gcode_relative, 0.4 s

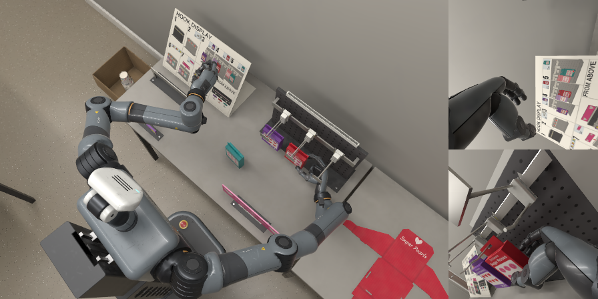R 662 -146 132, -11 99 -11, 99 11 2, 47, tips 17 15 124, 26 78 125, 6 79 125, -13 40 66. L 569 342 311, 27 82 -50, -94 11 -32, 54, tips 17 -12 124, 27 -82 125, 6 -82 125, -13 -40 67. Base. Camera 176 -340 1584, 19 29 -94, 76 -65 -5

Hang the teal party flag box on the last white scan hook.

T1 G91 G1 X-58.9 Y-46.4 Z-16.7 A-2.1 B0.9 C3.7 S53.6
T1 M100 (thumb) 0.0 -1.8 0.0
T1 M100 (index) 0.0 1.9 0.0
T1 M100 (middle) 0.0 1.6 0.0
